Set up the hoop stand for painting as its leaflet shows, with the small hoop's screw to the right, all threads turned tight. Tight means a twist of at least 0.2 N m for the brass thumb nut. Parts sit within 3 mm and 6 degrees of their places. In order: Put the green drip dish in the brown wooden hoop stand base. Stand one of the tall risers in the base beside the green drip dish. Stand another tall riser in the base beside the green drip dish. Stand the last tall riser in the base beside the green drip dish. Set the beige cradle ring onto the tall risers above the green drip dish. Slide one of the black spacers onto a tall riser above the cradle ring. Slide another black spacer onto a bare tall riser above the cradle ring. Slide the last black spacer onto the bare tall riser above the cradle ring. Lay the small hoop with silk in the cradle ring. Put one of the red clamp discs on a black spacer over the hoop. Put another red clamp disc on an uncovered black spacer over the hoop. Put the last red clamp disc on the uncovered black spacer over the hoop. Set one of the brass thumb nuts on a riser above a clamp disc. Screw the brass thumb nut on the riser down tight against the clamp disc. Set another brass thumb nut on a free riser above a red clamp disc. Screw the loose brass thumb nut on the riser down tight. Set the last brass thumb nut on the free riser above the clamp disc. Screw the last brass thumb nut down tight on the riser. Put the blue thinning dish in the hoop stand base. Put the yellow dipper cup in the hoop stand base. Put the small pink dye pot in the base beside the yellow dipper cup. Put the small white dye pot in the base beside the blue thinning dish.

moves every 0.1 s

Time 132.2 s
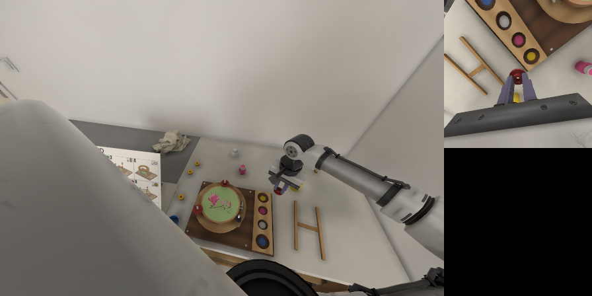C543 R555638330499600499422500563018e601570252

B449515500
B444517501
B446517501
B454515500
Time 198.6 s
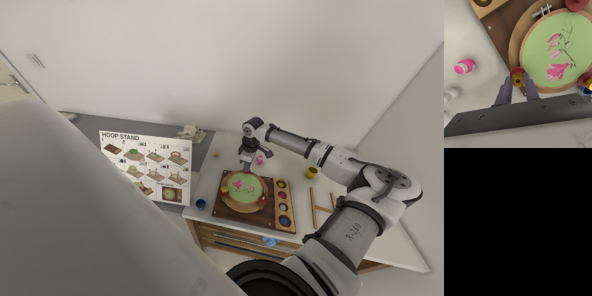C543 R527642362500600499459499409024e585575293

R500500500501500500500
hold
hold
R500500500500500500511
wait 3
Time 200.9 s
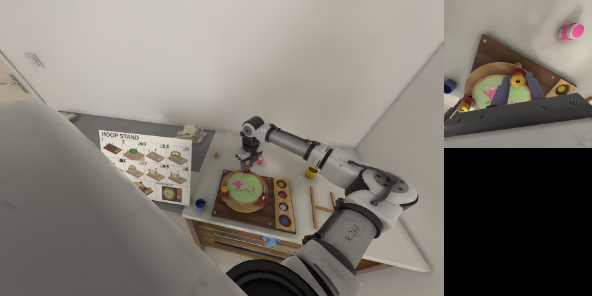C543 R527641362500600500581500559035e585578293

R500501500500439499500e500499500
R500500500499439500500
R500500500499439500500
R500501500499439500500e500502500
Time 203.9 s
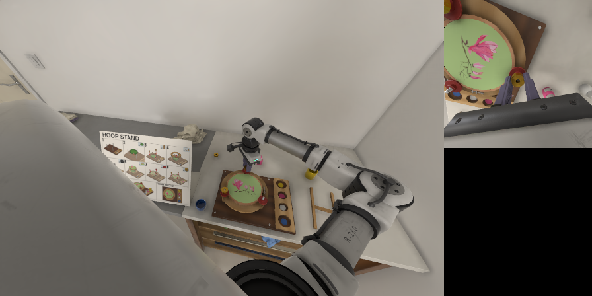C543 R527643362500600500470501595024e585580293

R500500500501521500500
R500500500501519500500
R500500500501519500500
R500500500501521500500e499498501
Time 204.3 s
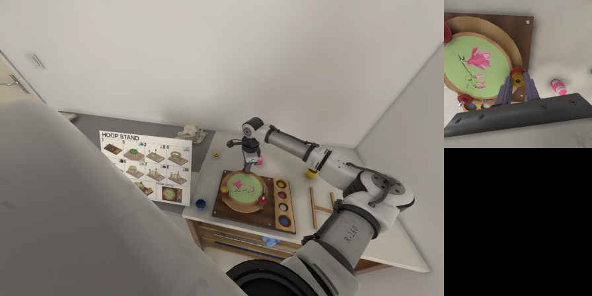C543 R527643362500600500494500600024e585580293

R500500500501533500500
R500500500501546500500e499497501
R500500500501554500500
R500500500501556500500e499497501
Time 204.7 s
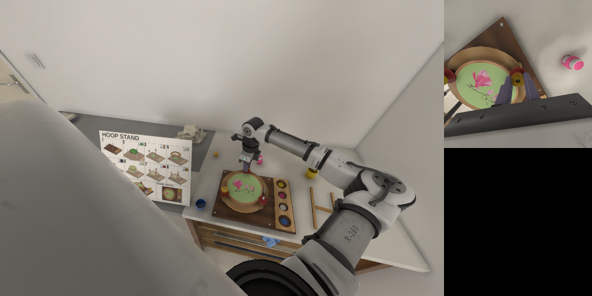C543 R527643362500600499557500582024e585579293

R500500500502556500500
R500500500502556500500e501496498
R500500500501557500500
R500500500501557500500e499497501
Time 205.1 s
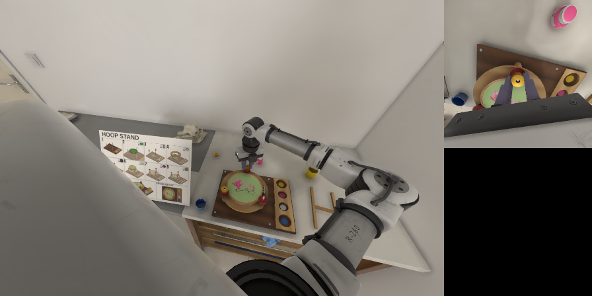C543 R527642362500600500596500527024e585578293

R500500500501556500500
R500500500501556500500e499496501
R500500500501557500500
R500500500501557500500e499497501
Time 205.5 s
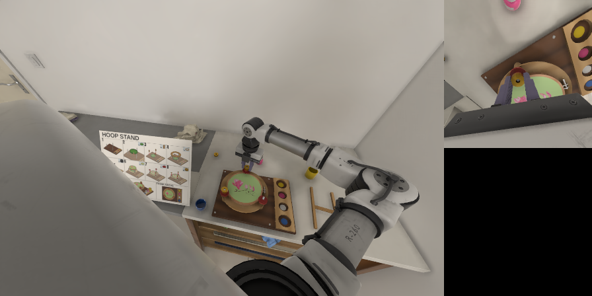C543 R527643362500600500587500451024e585577293

R500500500501556500500
R500500500501556500500e499496501
R500500500501556500500
R500500500501557500500e500494499
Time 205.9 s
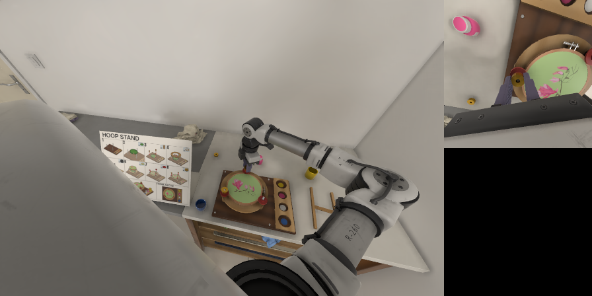C543 R527643362500600500528499404024e585577293

R500500500501557500500
R500500500501553500500
R500500500501534500500
R500500500501514500500
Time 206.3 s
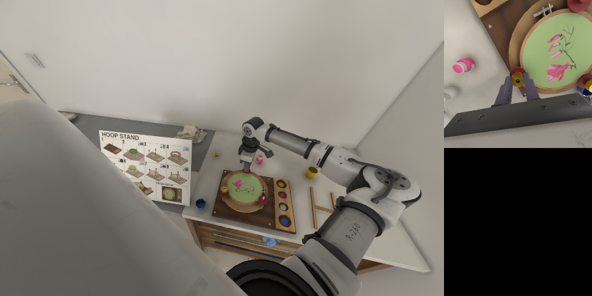C543 R527642362500600499461499408024e585576293

hold
hold
R500500500501500499511
hold
hold
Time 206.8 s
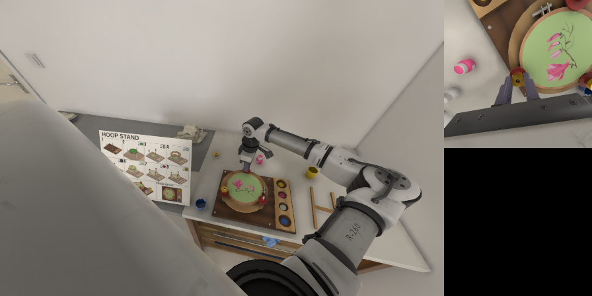C543 R527642362500600500459500409024e585576293

hold
hold
hold
R500500501500496500500e499497501
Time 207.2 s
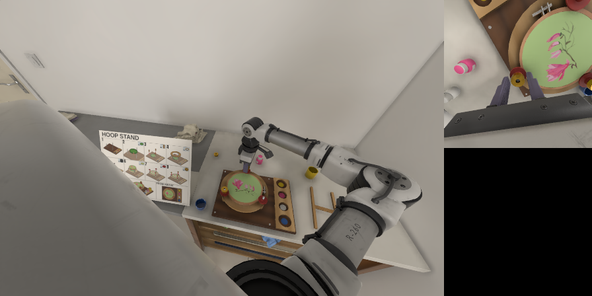C543 R527642362501600500459500409035e585576293

R500500500500477500500e499498501
R500500500499455500500
R500500500499442500500e501503499
R501500500499440500500
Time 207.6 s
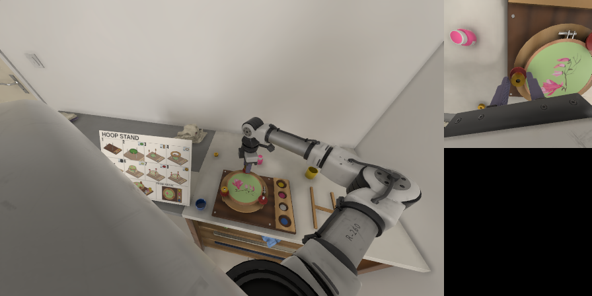C543 R527642362500600500519500402035e585576293

R501500500499439500500e501502499
R500500500499439500500
R500500500499439500500e500500500
R500500500499439500500
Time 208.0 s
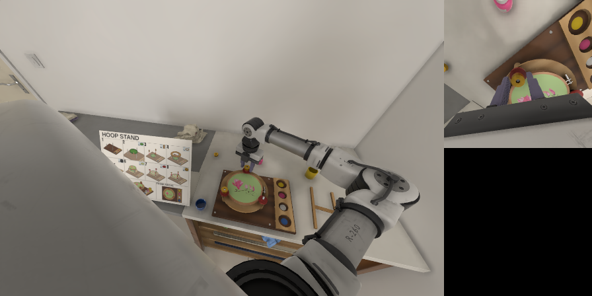C543 R527643362500600500586500450035e585577293

R500500500499439500500
R500500500499440500500e501502499
R500500500499440500500
R500500500500439500500e500501500
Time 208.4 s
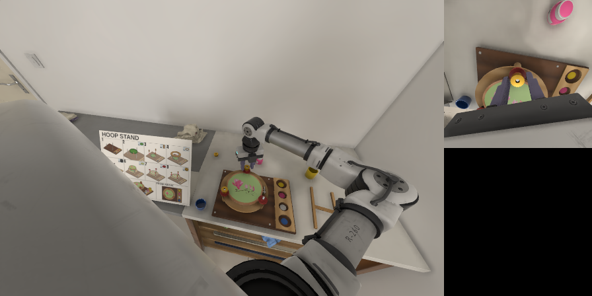C543 R527642362500600500595500531035e585578293

R500500500500439500500
R500500500499439500500e500499500
R500500500499439499500
R500500500499439499500
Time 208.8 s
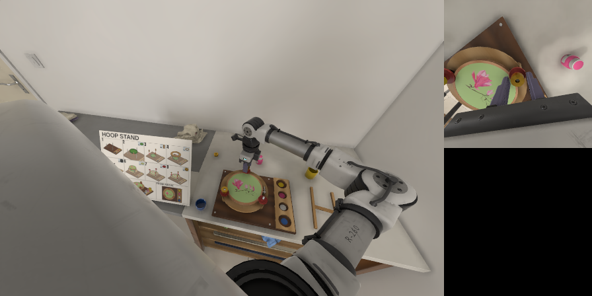C543 R527642362500600500540500592035e585579293

R500500500499440500500e501502499
R500500500499440500500
R500500500500439500500e499499501
R500501500499439500500
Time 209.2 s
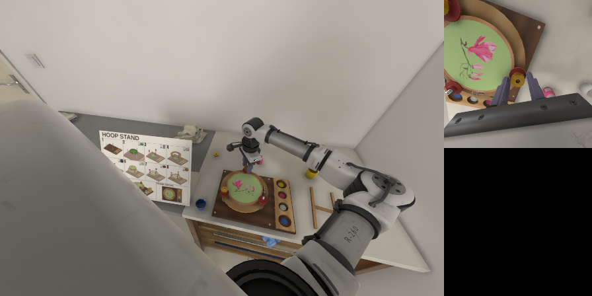C543 R527643362500600500458500591035e585580293

R500500500499439500500e500500500
R500500500499439500500
R500500500500439500500e500501500
R500500500500440500500
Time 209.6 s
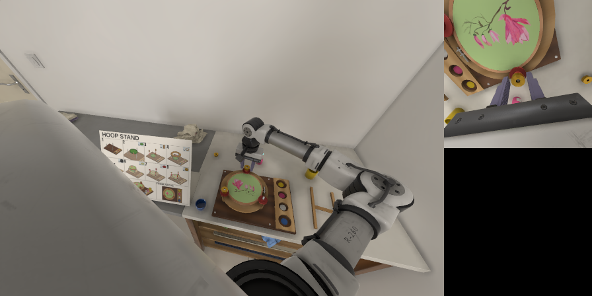C543 R527643362500600500404500528035e585581293

R500500500499440500500e500499500
R500500500499443500465
R500500500500462500500
R500500500
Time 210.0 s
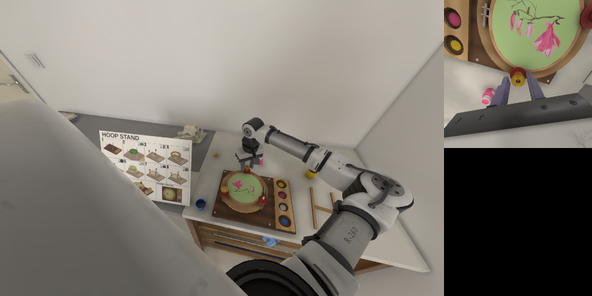C543 R527643362500600500406500465032e586581293

hold
hold
R500500500500500500500
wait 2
R500500500500522500500e499496501
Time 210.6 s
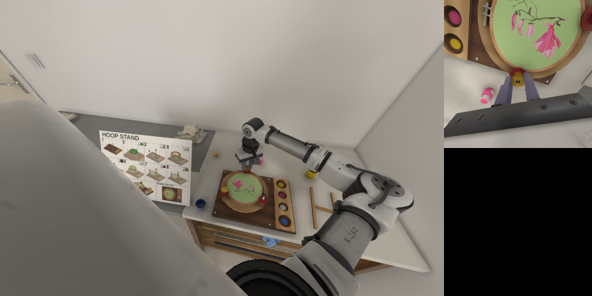C543 R527643362500600500406500466024e586581292

R500500500500544500500
R500500500501555500500
R500500500501556500500e500499500
R500500500501556500500
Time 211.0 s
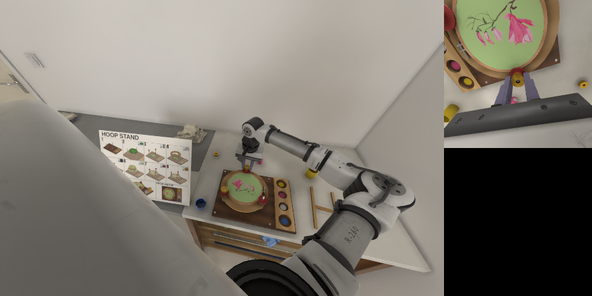C543 R527642362500600500408500540024e586580293

R500500500501557500500e500497500
R500500500501557500500
R500500500501554500500e499497501
R501500500501542500500
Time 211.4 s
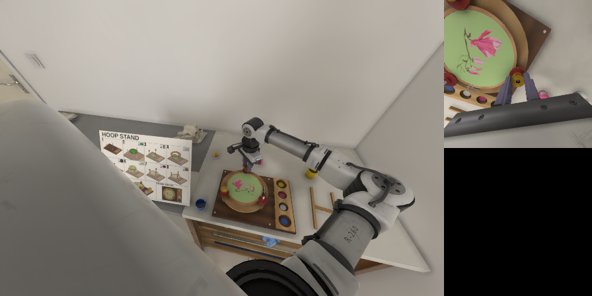C543 R527642362500600500461500592024e585580293

R501500500501528500500
R501500500501520500500
R500500500501519500500
R500500500501519500500e499497501
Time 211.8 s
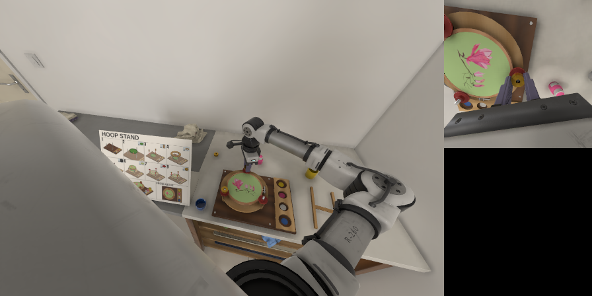C543 R527642362500600500487500599024e586580293

R500500500500521500500
R501500500501533500500
R501500500501546500500e500500500
R501500500501554500500
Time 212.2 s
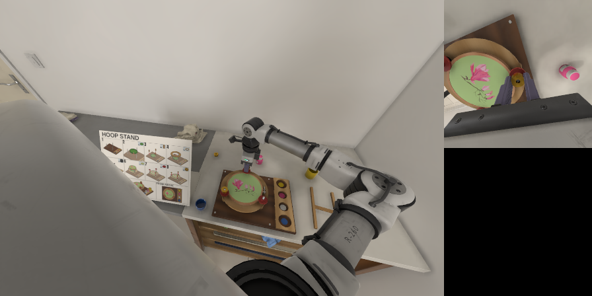C543 R527643362500600500540500592024e585580293

R501500500501556500500e499496501
R501500500501557500500
R500500500501557500500e499496501
R500500500501556500500
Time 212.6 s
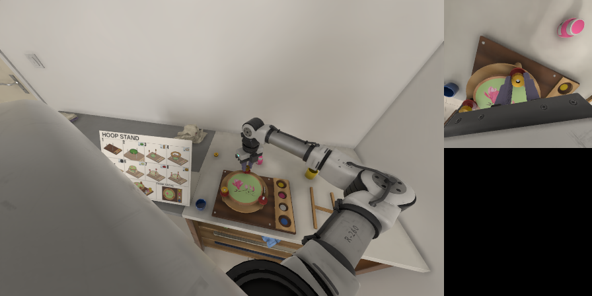C543 R527643362500600500593500536024e585579293

R500500500501556499500e499496501
R501500500501556499500
R501500500501557500500e500495499
R500500500501557500500
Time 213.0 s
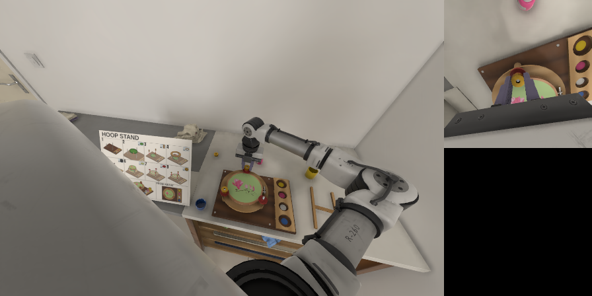C543 R527642362500600500592500460024e585577293

R500500500501556500500
R500500500501556500500e500498500
R500500500501556500500
R500500500501557499500e500497500
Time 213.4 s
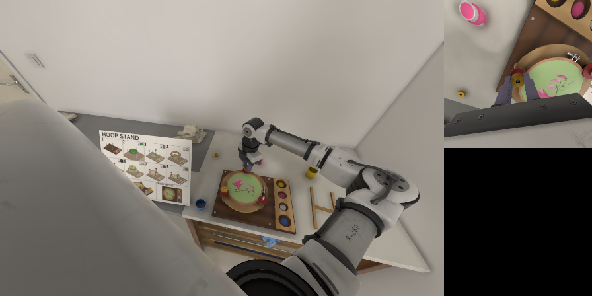C543 R527643362500600500546500411024e585577293

R500500500501557500500e499496501
R500500500501556500500
R500500500501552500500
R500500500501535500500e501498498
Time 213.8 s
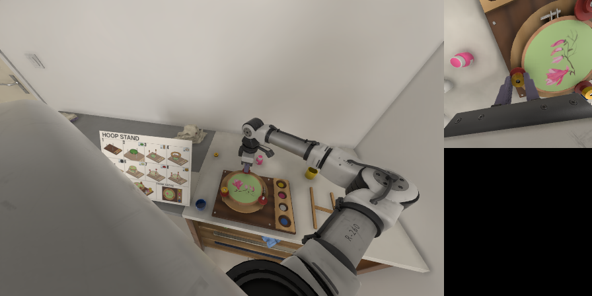C543 R527643362500600499464499407024e585577293

hold
hold
hold
R500500500501500499511
hold
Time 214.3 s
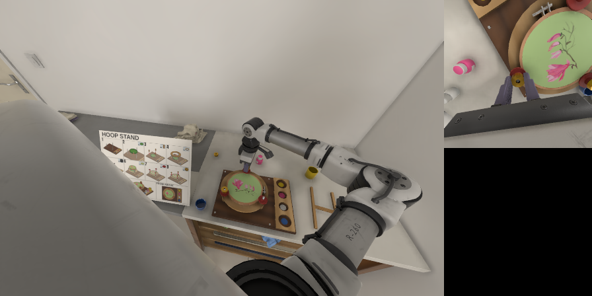C543 R527643362500600500459500409024e585575293

hold
hold
R500500500500500500500
hold
R500500501500496500500
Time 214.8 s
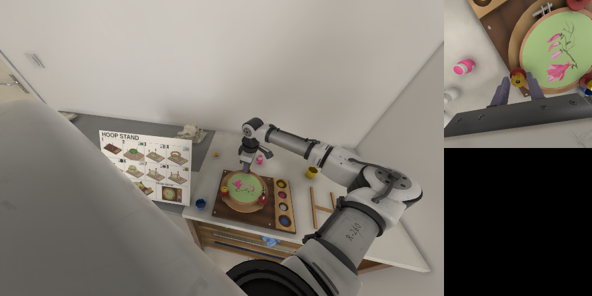C543 R527643362500600500459500409035e585575293

R500500501500476500500
R500500500499454500500e501501499
R500500500499442500500
R500500500499439500500
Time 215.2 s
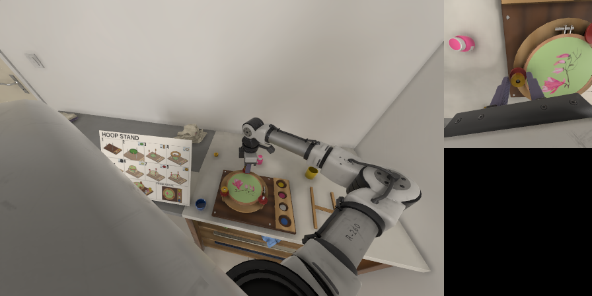C543 R527643362500600500510500400035e585576293

R500500500499438500500e501503499
R501500500499438500500
R500500500499439500500e500500500
R500500500499439500500
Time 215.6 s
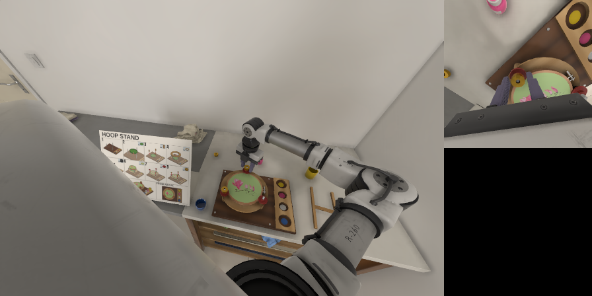C543 R527643362500600500575500434035e585578293

R500500500500438500500e500501500
R500500500500438500500
R500500500499439500500e500500500
R500500500499439500500
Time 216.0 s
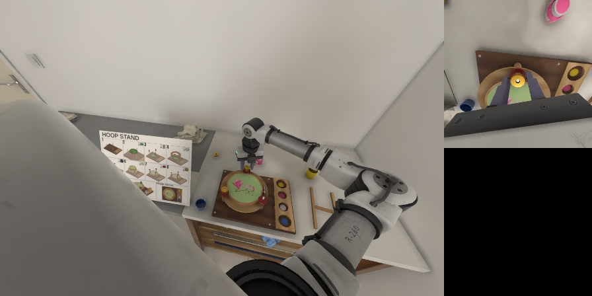C543 R527643362500600500597500524035e586579293

R500500500499438499500e500499500
R500500500499438500500
R500500500499438500500e500499500
R500500500499439500500
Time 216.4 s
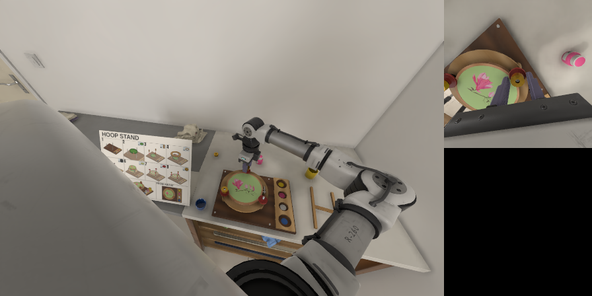C543 R527643362500600500545500589035e585579293

R500500500500439499500
R499500500500439500500e500501500
R500500500499438500500
R501500500499438500500
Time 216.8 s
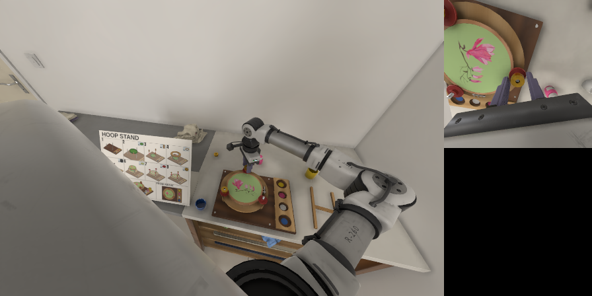C543 R527643362500600500463500593035e585579293

R500500500499438500500e500500500
R500500500500443500465
R500500500500462500500
hold
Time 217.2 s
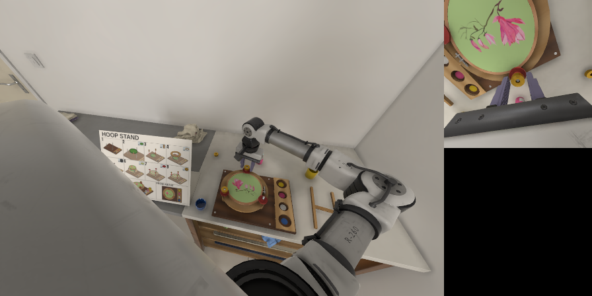C543 R527643362500600500410500543035e586580293

hold
hold
hold
hold
hold
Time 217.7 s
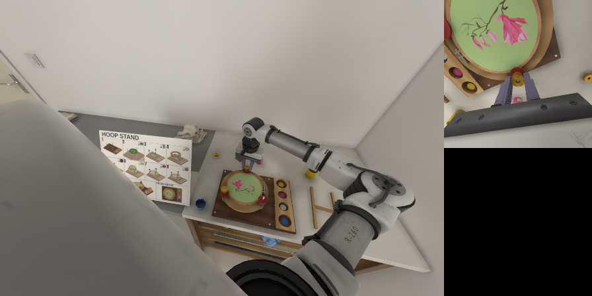C543 R527643362500600500409500541024e586580293

R500500500500523499500
R500500500500546500500e500497500
R500500500501558500500
R500500500501559500500e499496501
